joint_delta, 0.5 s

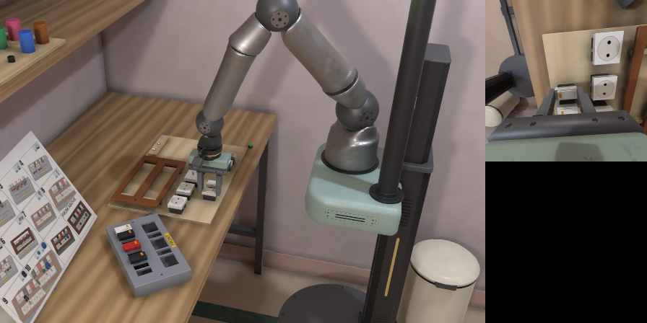R joints -33 35 -17 126 26 21 85, 421 128 44, 1 0 -100, 100 0 1, 41. Torso joints 529. Base. Camera 23 1431 996, 19 -83 -53, -97 -24 2

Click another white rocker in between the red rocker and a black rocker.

R445466470454447581514460
